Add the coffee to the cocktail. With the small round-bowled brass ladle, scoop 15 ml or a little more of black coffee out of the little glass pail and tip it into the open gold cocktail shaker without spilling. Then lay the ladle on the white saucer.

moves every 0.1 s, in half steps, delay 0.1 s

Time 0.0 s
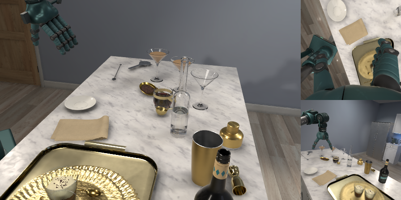C528 R419570477514597519591495458126t500424645i535574647m512574647r488574647l465574647

hold
Ri500503499l500503499
Ri500511495l500511495
Ri500517491l500517491
Ri500519489l500519489
Ri500516489l500516489
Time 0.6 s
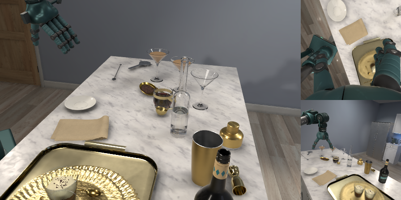C528 R419570477514597519591495458126t500424645i535586641m512574647r488574647l465586641

Ri500512491l500512491
Ri500508493l500508493
Ri500505496l500505496
hold
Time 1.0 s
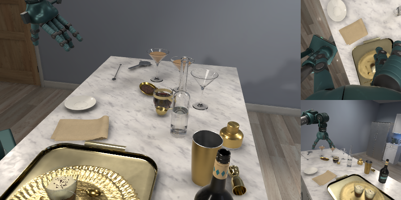C528 R419570477514597519591495458126t500424644i535602630m512574647r488574647l465602630

R503498502498500499500t500504500m500496500r500496500
R511494505495500497500t500507500m500493500r500493500
R524490508490498494500t500510500m500491500r500491500
R536484513484496488500t500510499m500490499r500490499
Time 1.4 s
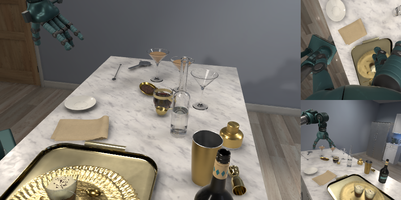C528 R420570477516597517591493458121t500429645i535603629m512568647r488568647l465603629

R553482521480494483500t500509499m500490499r500490499
R566480530477494476500t500508500m500490500r500490500
R564484526481496478500t500507500m500490500r500490500
R547490523489496484500t500507499m500489500r500489500
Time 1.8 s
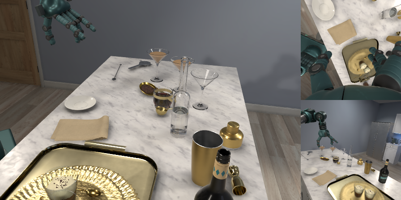C528 R433566482528596502590474465096t500439645i535603629m512554647r488554647l465603629

R533496516493498489500t500507499m500495500r500495500
R526498514496498488500t500508499m500496500r500496500
R526498514497498489500t500509500
R526498514497498489500t500504501i500498502m500493500r500493500l500498502
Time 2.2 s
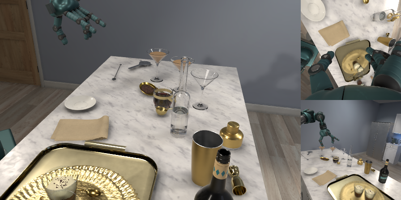C528 R440566485535594498588466467082t500447644i535603629m512547646r488547646l465603629

R535502520496498488500t500499500i500499500m500499500r500499500l500499500
R557510529496496483500t500501500i500500499l500500499
R581524541497494482500t500503499i500501499l500501499
R596540551500494481500t500504500
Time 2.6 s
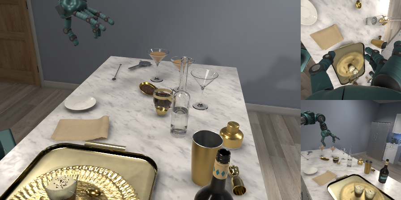C528 R451568490544590496585457471079t500448645i535602629m512546646r488546646l465602629

R596552553506496483500
R595562552511496486500t500502500
R591570550514496490500
R591578550515498495500
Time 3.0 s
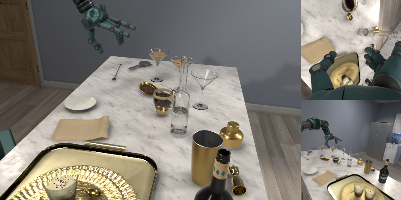C528 R469578499552586501582451471077t500451645i535603629m512546646r488546646l465603629

R588582548517500499500
R586586544518500502500
R582590542518500504500
R580592538518500509500
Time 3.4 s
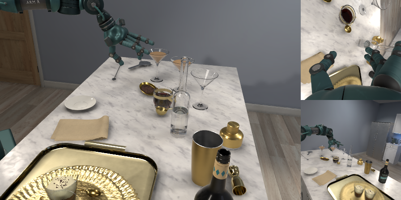C528 R486595509551585510582454466076t500451644i535603629m512546646r488546646l465603629

R578596537519502512500
R577598532519502514500
R574602530520502517500
R570604520521500520500
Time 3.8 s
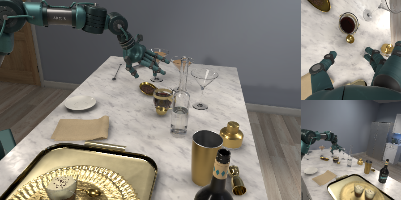C528 R502614517544587521585467460076t500451644i535603629m512546646r488546646l465603629

R565602513519500522500
R556588502516500520500
R544574497514500516500
R531552496510500511500
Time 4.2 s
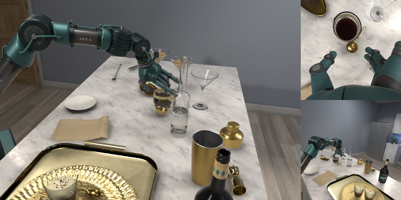C528 R515635519530590532589486456076t500451644i535603629m512546646r488546646l465603629

R518530497506500506500
R508514498
hold
R500500500
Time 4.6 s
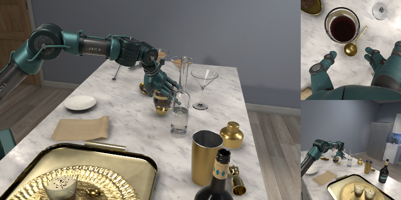C528 R517639519528590535589489456076t500451644i535603629m512546646r488546646l465603629

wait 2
R502506501502500501500
R503516499
R508534498501498503500
R510546499
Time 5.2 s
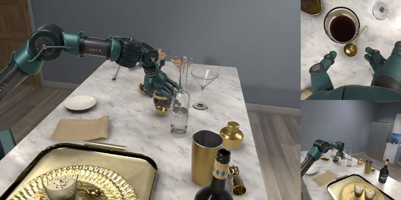C528 R518641518528589535589490456076t500451644i535603629m512546646r488546646l465603629

R511552502501498503500
R507546504
R505540503
R502536504
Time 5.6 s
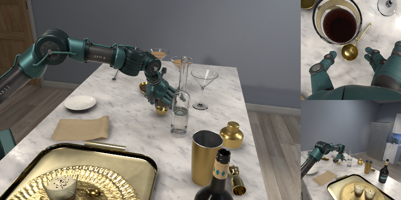C528 R520650519526590536590492457076t500451644i535603629m512546646r488546646l465603629

R501532503
R501526503
R501518503
hold
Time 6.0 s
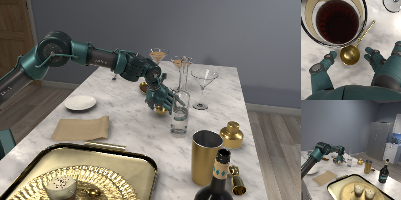C528 R520657519526590536590492457076t500451644i535603629m512546646r488546646l465603629

R500502500
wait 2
Rt500502500m500497499r500497499
Rt500504498m500495496r500495496
Rt500504497m500494494r500494494
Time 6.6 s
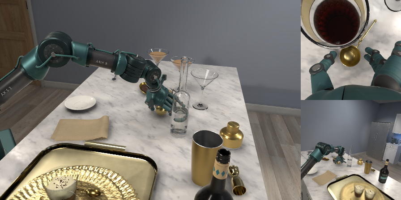C528 R520658519526590536590492457072t500453644i535603629m512543645r488543645l465603629

Rt500504497m500495493r500495493
Rt500505493m500496493r500496493
Rt500505493m500496493r500496493
Rt500505493m500496493r500496493
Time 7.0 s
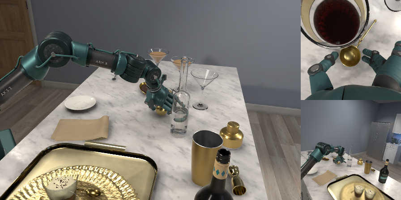C528 R520658519526590536590492457059t500459639i535603629m512536636r488536636l465603629

Rt500503494m500495494r500495494
Rt500502496m500495497r500495497
Rt500502496m500495499r500495499
Rt500502496m500495500r500495500
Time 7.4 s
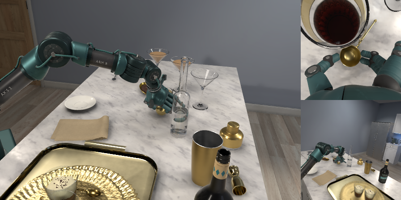C528 R520658519526590536590492457048t500464631i535603629m512530631r488530631l465603629

Rt500503498m500495500r500499500
Rt500498503m500495500
Rm500495500
Rm500495500r500501500
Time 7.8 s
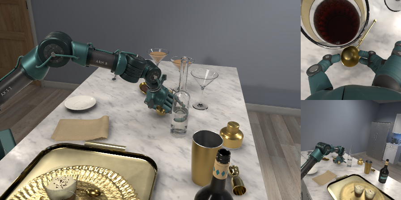C528 R520658519526590536590492457044t500465630i535603629m512525631r488529631l465603629

Rm500495500
Rm500495500
Rm500495500
Rm500495500
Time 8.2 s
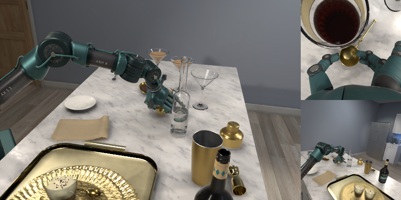C528 R520658519526590536590492457043t500463633i535603629m512518631r488529631l465603629

Rm500495500
Rm500495500
Rm500495500
Rm500495500
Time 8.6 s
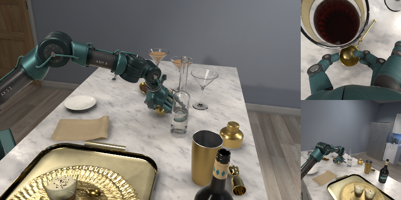C528 R520658519526590536590492457040t500463633i535603629m512513631r488529631l465603629

Rm500495500
Rm500495500
Rm500495500
Rt500505496i500499501m500499499r500497499l500499501
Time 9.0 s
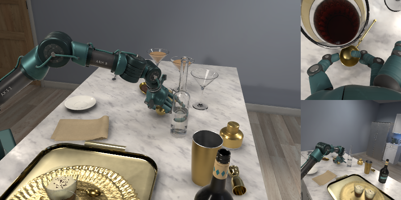C528 R520658519526590536590492457037t500463633i535603629m512506631r488529631l465603629

Rt500502497i500500501m500499500r500499500l500500501
Rt500504496m500498500r500496500
Rt500504497r500495500
Rr500495500
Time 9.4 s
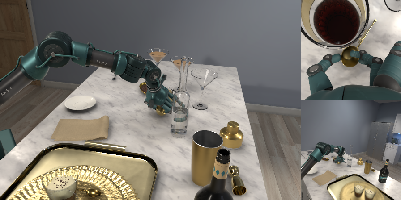C528 R520658519526590536590492457030t500467629i535602630m512505631r488526631l465602630

Rt500502499i500501499r500495500l500501499
Rr500495500
Rr500495500
Rt500496502r500495500
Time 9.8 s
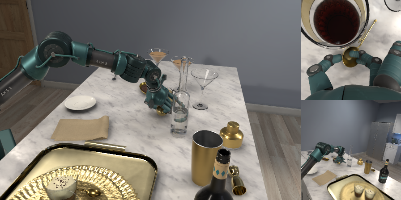C528 R520658519526590536590492457025t500469629i535601630m512504631r488521631l465601630

Rr500495500
Rt500496502r500495500
Rt500497501r500495500
Rt500498501r500495500
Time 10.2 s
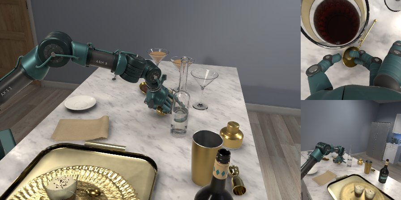C528 R520658519526590536590492457026t500465631i535601630m512504631r488514631l465601630

Rr500495500
Rr500495500
Rr500495500
Rr500495500
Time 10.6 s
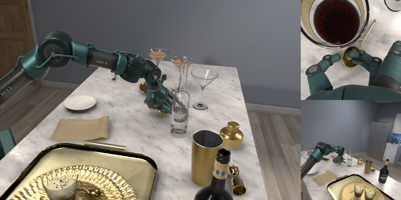C528 R520658519526590536590492457024t500464631i535601630m512504631r488509631l465601630

Rt500501500i500501499m500499499r500499499l500501499
Rt500499500m500501500r500499500
Rt500503497m500501500r500498500
Rt500504497i500502498l500502498
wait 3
Rm500499500
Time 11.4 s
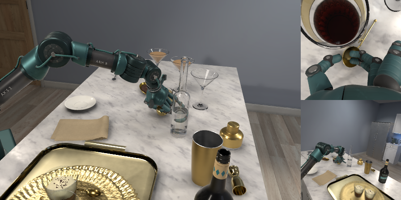C528 R520658519526590536590492457018t500468629i535600631m512504631r488504630l465600631

Rt500498503i500502498m500498499r500498499l500502498
Rt500501502i500499501m500497498r500497498l500499501
Rt500504501i500496504m500495497r500495497l500496504
Ri500493505l500493505
Rt500495502i500497503m500502502r500503502l500497503
Rt500497498i500507494l500507494
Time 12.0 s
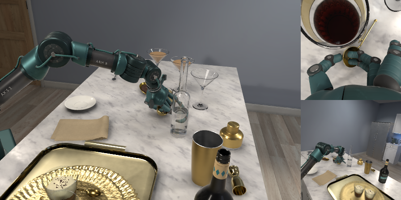C528 R520658519526590536590492457012t500469630i535594636m512500628r488500628l465594636

Rt500499498m500504502
hold
hold
Rt500500499
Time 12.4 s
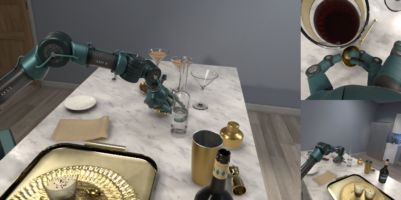C528 R520658519526590536590492457018t500468629i535602630m512504630r488504631l465602630

hold
R498496499t500498503i500499500m500498499r500498499l500499500
R495488492t500501503i500495504m500497498r500496498l500495504
R492478486501498498500t500504501i500494505m500495497r500495497l500494505
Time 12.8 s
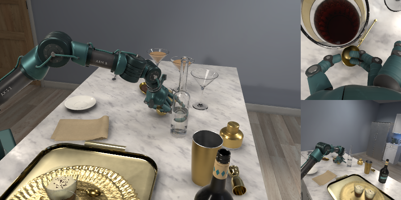C528 R520657519526590536590492457018t500467630i535601630m512503630r488503630l465601630

R498464480500494493500i500494505l500494505
R504452479499486487500i500494505l500494505
R506438483498478480500i500493505m500499500l500493505
R499428487500470477500i500493504l500493504
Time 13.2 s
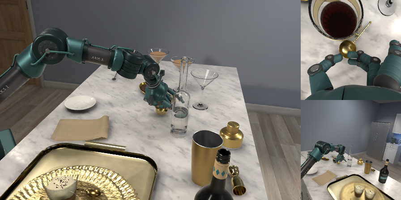C528 R520650515529588537592486463011t500470630i535594636m512499628r488499628l465594636

R476430497501466479500i500493504l500493504
R454442502502462482500t500494500i500512491m500505503r500505503l500512491
R434460511502460489500t500497498
R423478518500458496500t500497498i500512491l500512491
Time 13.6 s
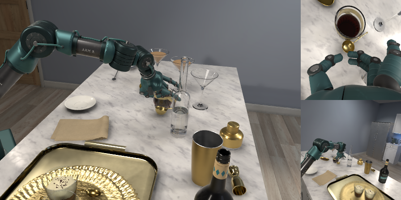C528 R512636516530583546595472489016t500468630i535598633m512502630r488502630l465598633

R414496524499458502500
R411510525497458505500
R410528524494458510500
R410540524493460512500t500498503m500499500r500499500
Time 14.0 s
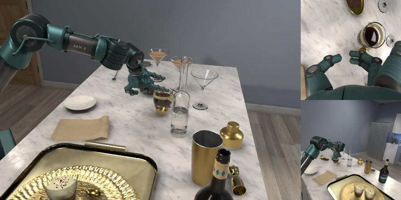C528 R494637521514585551595474518018t500468628i535602629m512504631r488504631l465602629

R411550522490462515500t500499504i500498502m500498499r500497499l500498502
R416552518488464516500t500503502i500495505m500496497r500496497l500494505
R427552515488468516500t500505500i500494505m500496497r500496497
R439542514492472514500i500493505l500494505
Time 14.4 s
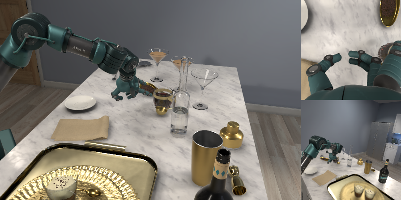C528 R477647525493589545589485543014t500468631i535598633m512501628r488500628l465598633

R459530509494480510500i500494505l500494505
R473518505496488507500i500493505l500494505
R486510503i500493504l500494504
Ri500495503
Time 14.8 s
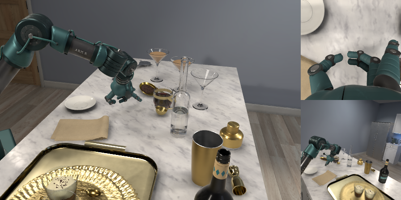C528 R470652526484590542585491552011t500471630i535591638m512499628r488499628l465592638

Rl500497502
Rl500496503
hold
Rl500499501
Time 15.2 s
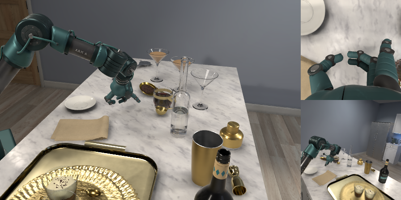C528 R470652526484590541585491552010t500471630i535584643m512499628r488499628l465587641

Ri500505497l500502499
hold
hold
hold
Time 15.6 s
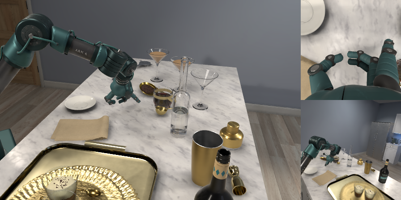C528 R470652526484590541585491552010t500471630i535587641m512499628r488499628l465588641

hold
hold
hold
hold
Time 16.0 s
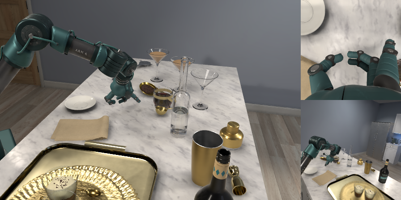C528 R470652526484590541585491552010t500471630i535588640m512499628r488499628l465589640

hold
hold
hold
Rt500496504i500502498m500506506r500506506l500502499
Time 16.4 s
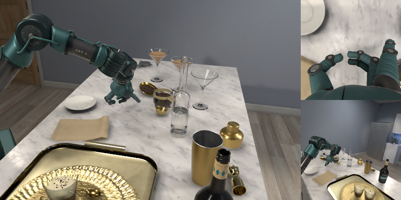C528 R470652526484590541585491552010t500471630i535588640m512499628r488499628l465589640

Rt500482513i500504497m500528519r500528519l500506495
Rt500467516i500511492m500549523r500549523
Rt500462511m500556514r500557514l500511491
Rt500469504m500548501r500543502l500512490
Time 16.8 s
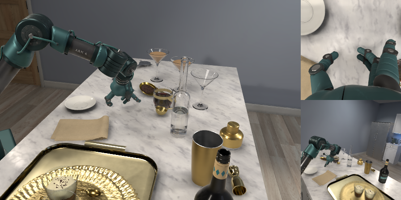C528 R470652526484590541585491552066t500451644i535593638m512535650r488535650l465591639

Rt500480499i500504497m500529495r500525496
Ri500504497m500515495r500516495l500506495
Ri500504496r500509497l500505495
Rt500498499l500504496
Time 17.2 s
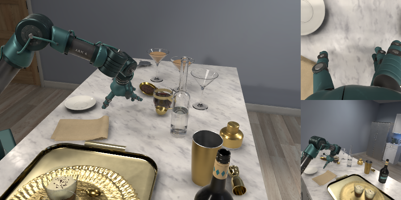C528 R470652526484590541585491552126t500426645i535599633m512573647r488571648l465599633

Rt500498499i500504496m500501500l500504496
R503498499t500501499m500497500r500498500l500504497
R507494497500504500500t500505499m500493500r500494500
R513488494498510499500t500508500m500490500r500491500
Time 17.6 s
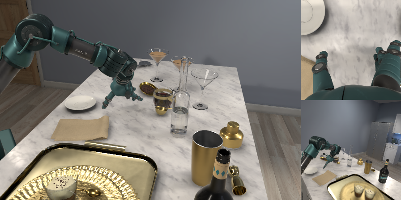C528 R471651526484590542586491551125t500427645i535598633m512570647r488570647l465601631

R521482492497518498500t500510500m500490500r500490500
R531474489497526498500t500510500m500490500r500490500
R538468484497532498500t500509500m500490500r500490500
R544466483497534498500t500507500m500489500r500489500
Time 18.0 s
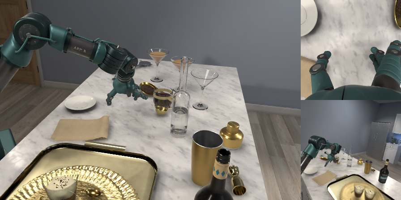C528 R477646524493591541593491536101t500438645i535598633m512557647r488557647l465602629

R547470485497536498500t500506500m500489500r500489500
R552476485498538499500t500507499m500496500r500491500
R553484486498538499500t500508499m500496500r500496500
R556490486497538501500t500508499m500496500r500497500
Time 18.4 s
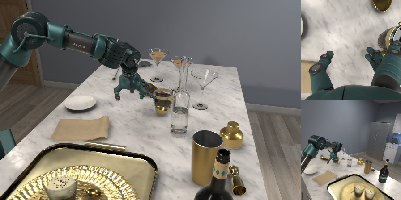C528 R487641520504591540599491511085t500445645i535598633m512549647r488547647l465603629

R557496488499538502500t500503500i500504496m500499500r500499500
R561500489500538500500t500507500i500503498m500492499r500491499l500498502
R562504492502538501500t500500499i500504496m500498500r500499500l500500499
R564504495502538501500t500503500r500501500
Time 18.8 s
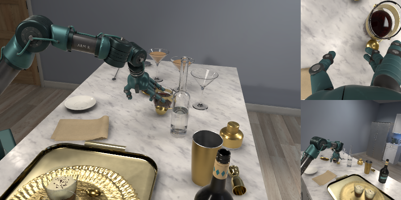C528 R498641518512592538599492488075t500449645i535599632m512544646r488542647l465602630

R567506499503538499500t500503500
R566506504504536498500m500501500l500502498
R560506507506532499500l500502498
R550506507504524498500
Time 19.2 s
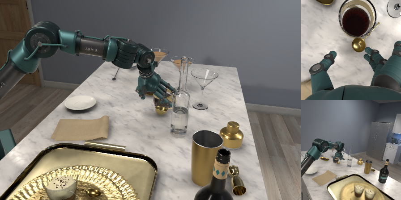C528 R511642518521591536593493463075t500451645i535602629m512544647r488545647l465599633

R535504505504518498500
R521504504504510498500l500502498
R509500501501504498500
Rl500505495
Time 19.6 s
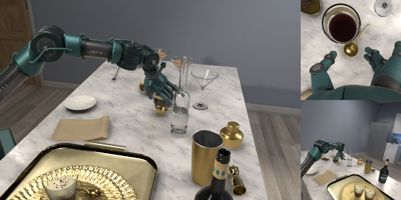C528 R518643519526590536588494453074t500452645i535602629m512545647r488545647l465597634

hold
hold
R502512501
R504524505498500503500
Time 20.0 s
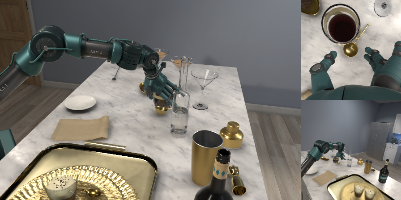C528 R518643519526590535588493453074t500452645i535602629m512545647r488545647l465598633

R507542507497500505500
R509550508496500507500
R508550505496498507500
R506544506495498504500
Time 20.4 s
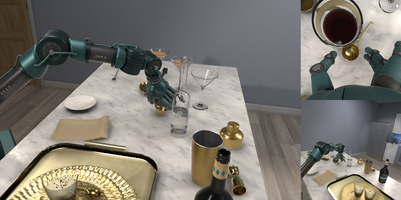C528 R519651520523591533588495453074t500452645i535602629m512545647r488545647l465598633

R507532504496500502500
R504528505498500503500
R503516502
hold
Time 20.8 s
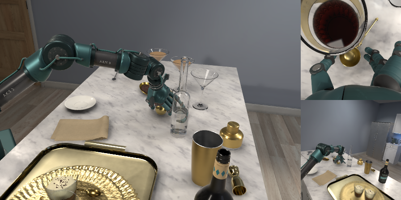C528 R520658521520593532589497454074t500452645i535602629m512545647r488545647l465598633

hold
Rt500501500m500498500r500499500
Rt500505500m500495500r500495500
Rt500508500m500492500r500492500
Rt500511500m500489500r500489500
Rt500511500m500489500r500489500
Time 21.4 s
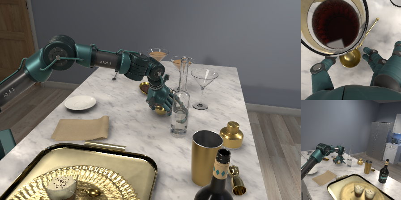C528 R520658521520593532589497454065t500456645i535602629m512539647r488539647l465598633

Rt500511500m500495500r500495500
Rt500505500m500495500r500495500
Rt500505500r500496500
Rt500502499r500497499
